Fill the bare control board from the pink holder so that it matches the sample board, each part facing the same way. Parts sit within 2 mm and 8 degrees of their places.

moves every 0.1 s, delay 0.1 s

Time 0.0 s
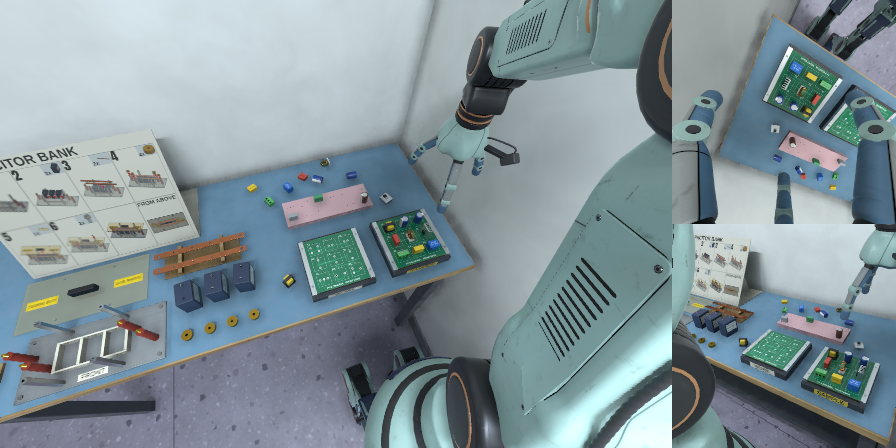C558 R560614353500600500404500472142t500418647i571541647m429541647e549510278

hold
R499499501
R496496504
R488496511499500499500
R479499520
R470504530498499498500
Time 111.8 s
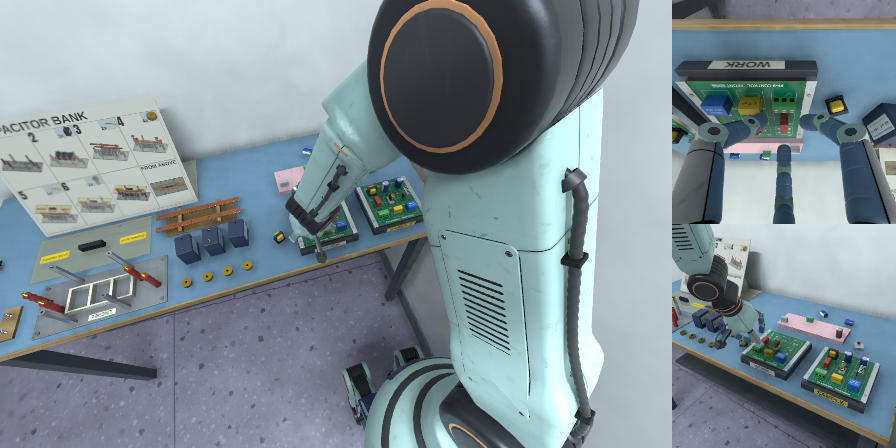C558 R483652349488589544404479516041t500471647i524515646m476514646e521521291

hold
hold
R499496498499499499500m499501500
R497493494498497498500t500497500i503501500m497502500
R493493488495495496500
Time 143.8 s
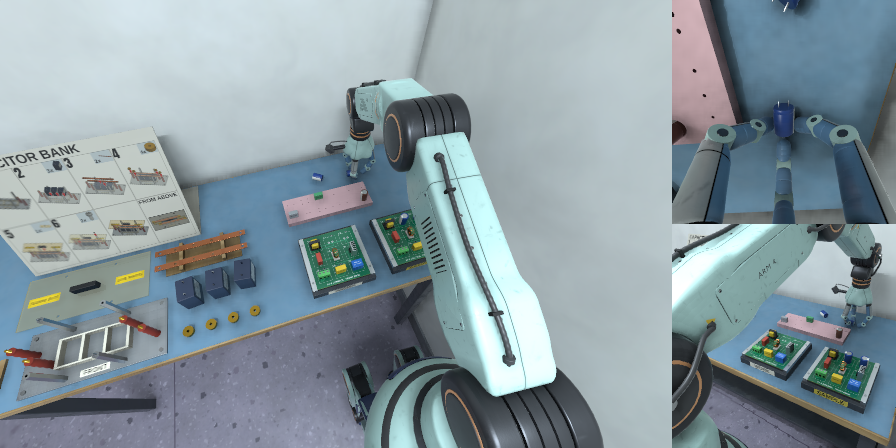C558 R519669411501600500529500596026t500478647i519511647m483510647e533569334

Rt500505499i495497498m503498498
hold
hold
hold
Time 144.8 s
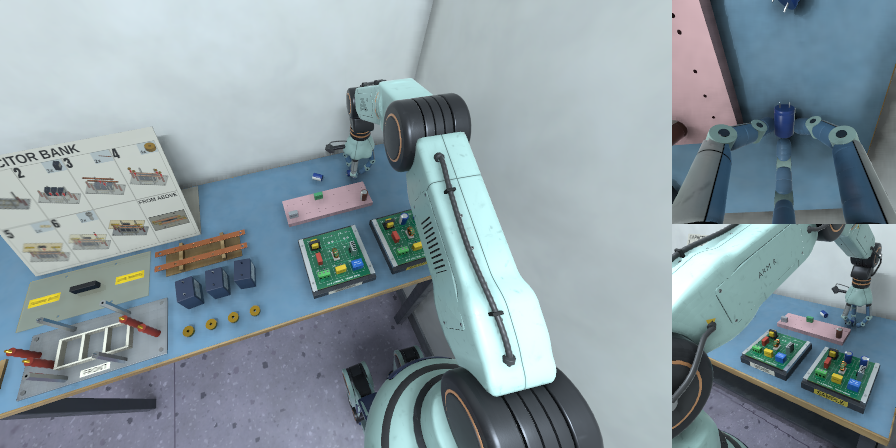C558 R519669410501600499530500595021t500480646i516511646m486508645e533568334

R489476473487524493500
R485478464484531490500t500504499i498496499m501499500
R483484459483535487500
R482489456482537483500
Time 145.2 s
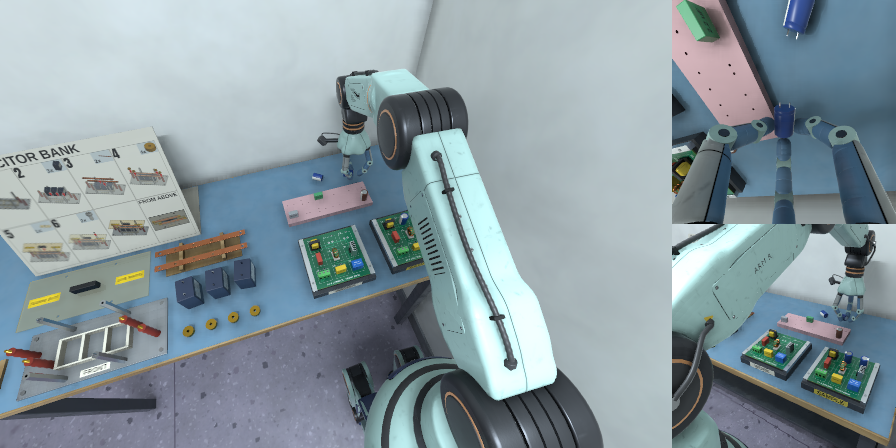C558 R515660400507598483559510580021t500480646i516511646m486508645e529566332

R483494457483536480500
R483497456483535477500
R483498456484534474500
R483499458486531473500
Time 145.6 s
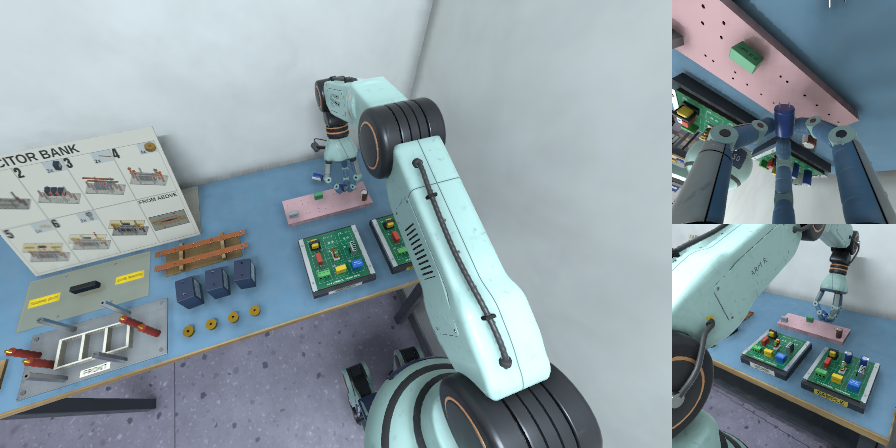C558 R508656380516587454593502536020t500481647i517511646m487507645e522570332

R484503460487527473500
R488509469490520478500
R492514478493514484500
R496514489496507492500
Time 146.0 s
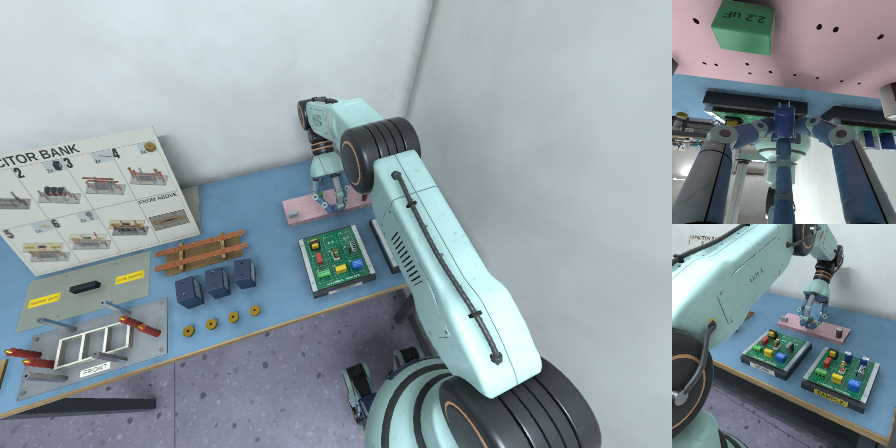C558 R501657364523570432595469500020t500481647i517511646m487507645e516579332

R499512496498502497500
R500506500
R500502500
hold
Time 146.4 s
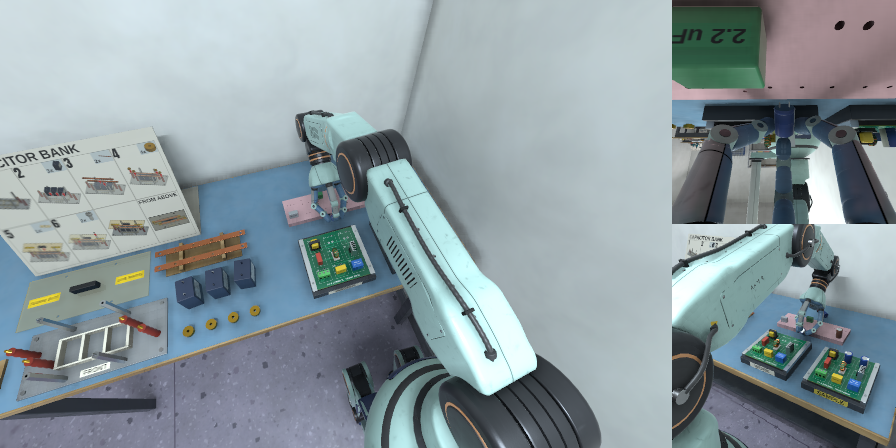C558 R500662361524566428592461495020t500481647i517511646m487507645e515584333

hold
hold
R500503503
R500505505
R500504504
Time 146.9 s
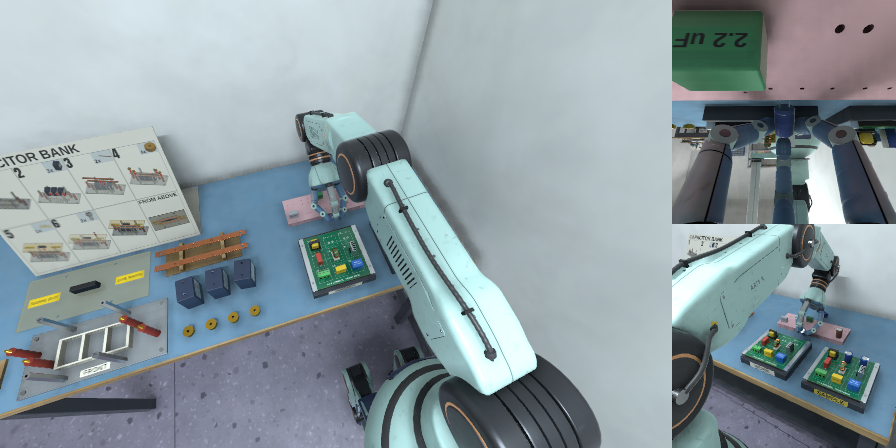C558 R500662361524566428592462496020t500481647i517511646m487507645e515585333

R500501503
R499500503t500502499i498496499m499501501
R499500502
R499500502
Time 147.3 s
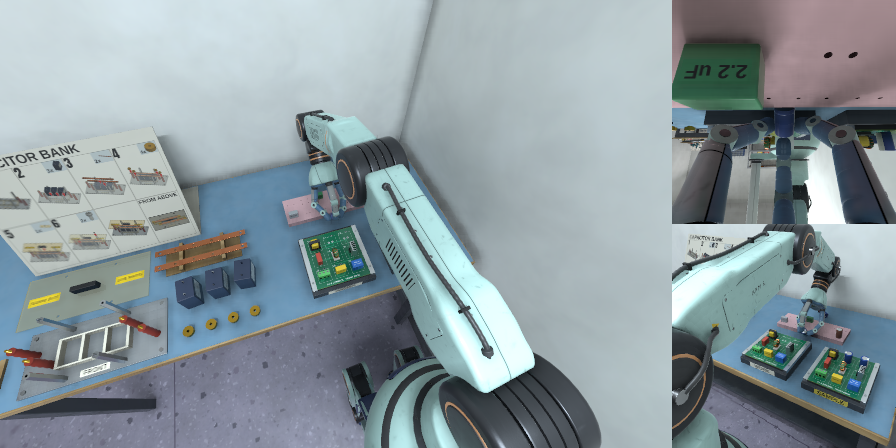C558 R500663363524566428592462496020t500481647i517511646m487507645e515588333

R499499502
R499498503
R499497503501500501500
R500497502506500502500
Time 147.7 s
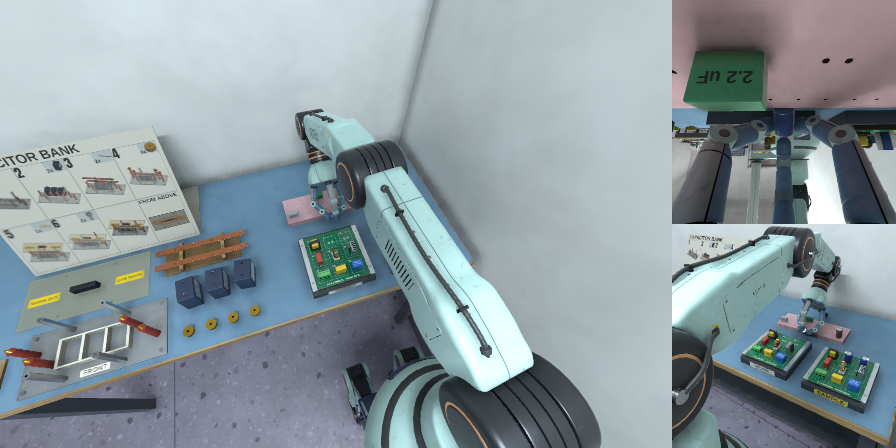C558 R500662364524566428592462496021t500480647i517510647m486508646e515590333

R500497501511500504500
R500497500514500505500
R500497500515500505500
R500497500515500505500
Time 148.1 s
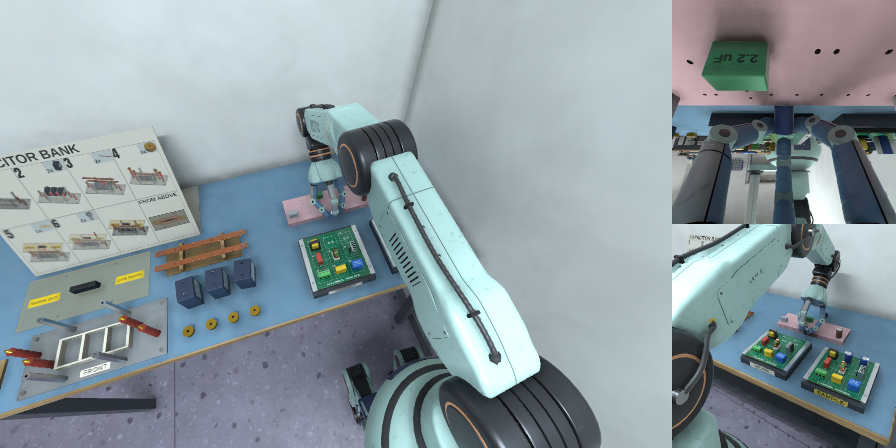C558 R500662365520576438594467491020t500481646i517510646m486508646e516576331

R500498500514500505500t500503499i497497498m501500499
R500498500514500504500
R499498500514501504500
R499498501514500505500
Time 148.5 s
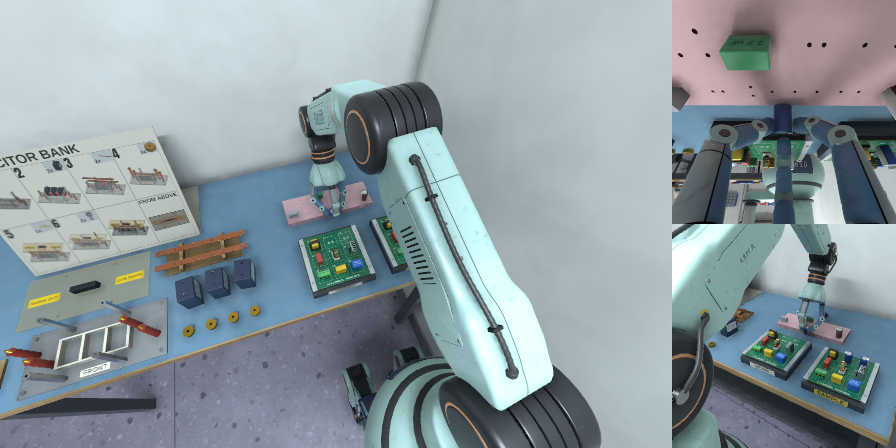C558 R500662365515588456596476485019t500481646i516509646m487508645e518559325

R500499501514500505500
R500500501515500505500
R500500500515500505500
R500500500514500504500
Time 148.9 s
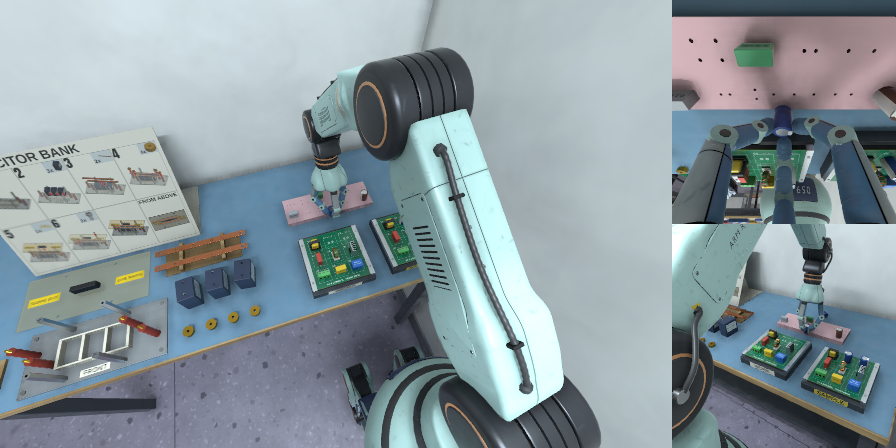C558 R499662366508597476597487481018t500481646i516509646m487508645e521546319

R500500500513500504500
R500499499508500503500
R501498498503500501500
R501497499
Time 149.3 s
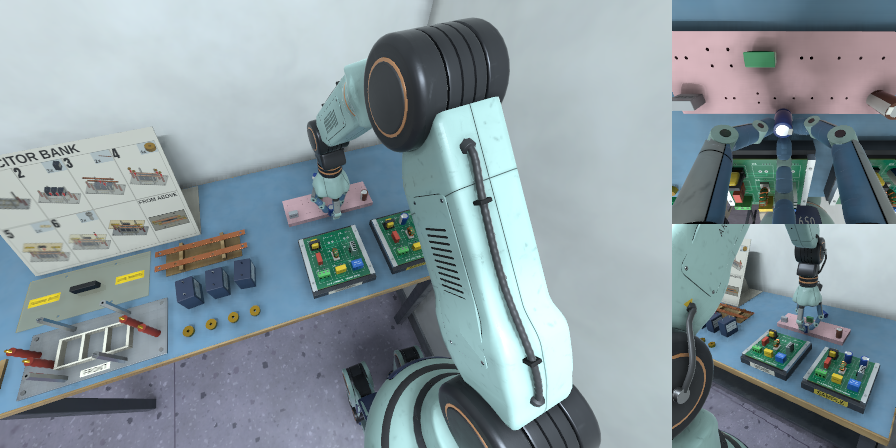C558 R499662366503600493598496479018t500482646i515509646m487508645e523539314

R501496499
R501492499
R500490499
R500491499
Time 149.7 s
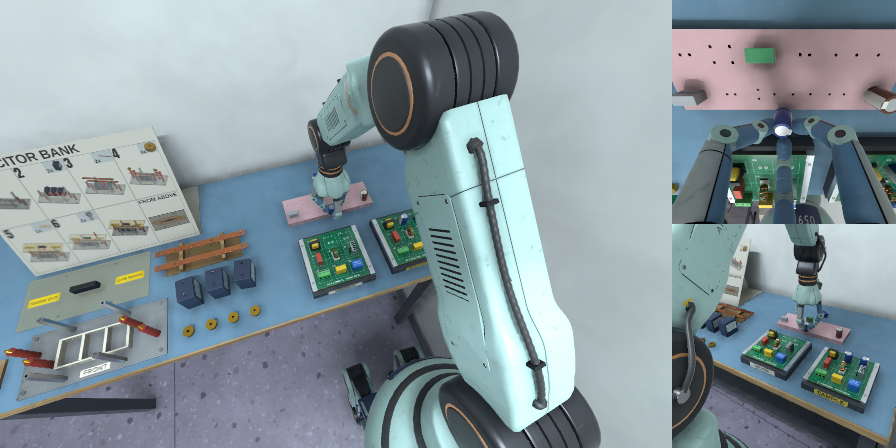C558 R499659365503600493598496479018t500482646i515509646m487508645e523537312

R500494500
hold
R500499500
hold
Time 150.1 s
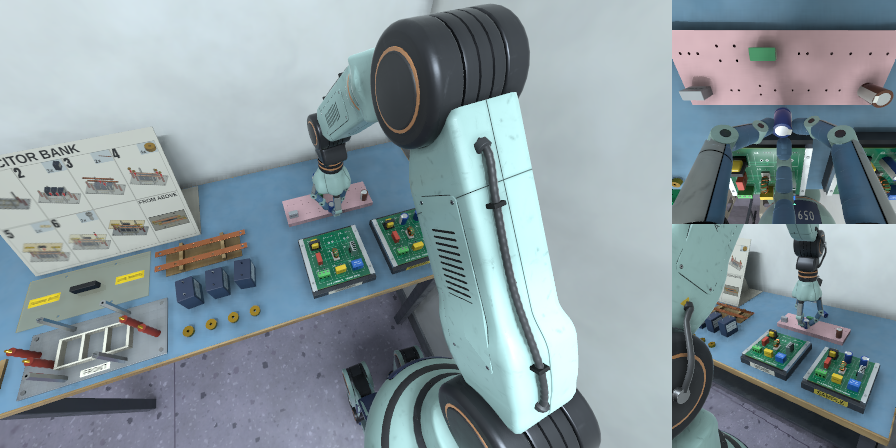C558 R499657365503600493598496479018t500482646i515509646m487508645e524536311

hold
R500497500500497500500
R500493498501493501500
R499491495501483502500
R499490493501472502500
